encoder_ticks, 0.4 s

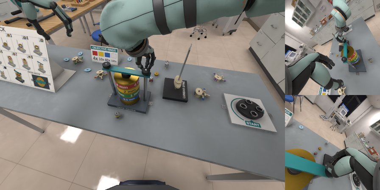R joints 141 32 -106 91 127 -103 152, 556 -5 217, 1 0 -100, 78 -62 1, 10, tips 23 37 100, 18 59 105, 4 61 105. L joints 91 69 -29 81 146 -119 17, 568 255 333, -1 0 -100, -43 90 0, 45, tips 13 -10 104, 18 -68 105, 3 -67 105. Torso joints 139. Base. Head 0 36. Camera 224 3 478, 62 0 -79, 0 -100 0
3652,2414,841,3080,3491,875,3773,10,23,37,100,18,59,105,4,61,105,3088,2829,1723,2968,3712,692,2240,45,13,-10,104,18,-68,105,3,-67,105,139,0,0,2048,2048,2457

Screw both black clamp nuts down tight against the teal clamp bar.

3649,2410,839,3082,3490,877,3776,49,11,7,104,18,68,105,4,68,105,3088,2826,1723,2961,3710,691,2236,45,13,-11,104,18,-67,105,3,-67,105,139,0,0,2048,2048,2457
